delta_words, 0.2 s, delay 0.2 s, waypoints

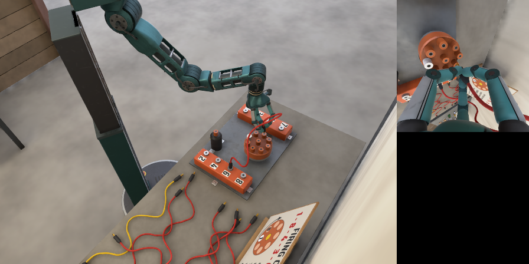R 200 985 830, 24 82 -52, 27 -58 -77, 10, tips 0 -10 151, 6 4 147, -19 11 155. Base. Camera 1180, -6 77 64, 100 8 0

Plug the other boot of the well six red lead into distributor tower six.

R right 18 down 13 near 31 tipnear 6 ccw 3 tipleft 8 close 10t500505498i485491488m514492494 B500500500
